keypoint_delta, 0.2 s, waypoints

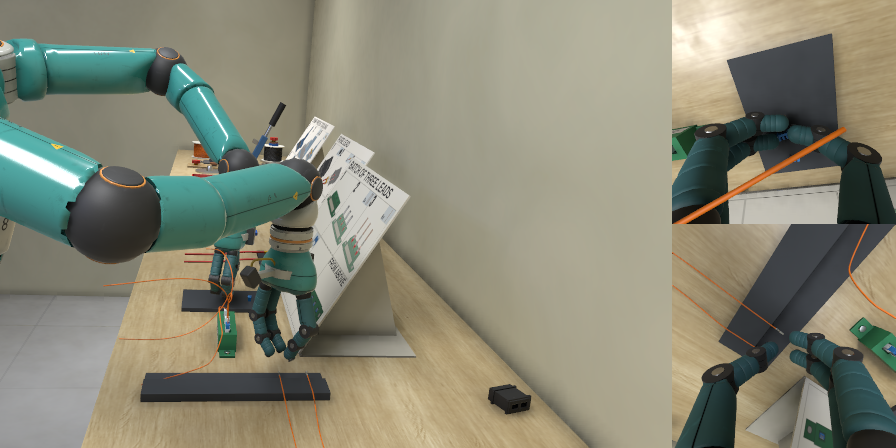R -42 386 886, 0 100 -1, -79 0 62, 11, tips 0 -15 145, 12 14 147, -12 14 147. L -170 415 1168, -5 100 -5, 8 5 100, 3, tips 0 12 129, 12 -4 128, -12 -12 131. Base. Camera 435, 2 22 98, 100 -9 0

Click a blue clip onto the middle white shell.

R500500500496500503503500497t500500500i500500500m500499500 L500489500500500496500500504t500497499i500500500m500505498 B500500500
